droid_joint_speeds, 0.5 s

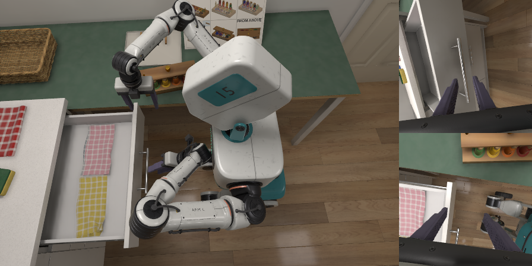R joints 130 41 -106 102 -59 95 -33, 414 -184 163, 0 1 -100, -100 -2 0, 90. L joints 119 8 -111 142 61 -91 48, 379 54 41, 74 2 -68, -68 -2 -74, 37. Torso joints 205. Base. Camera 187 315 1002, 0 -40 -92, -100 3 -2

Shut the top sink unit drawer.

[0.00, 0.00, 0.00, 0.00, 0.00, 0.00, 0.00, 0.29, -0.15, -0.07, -0.35, -0.20, -0.42, 0.08, 0.05, 0.71, 0.000, 0.000, 0.000, 0.000]
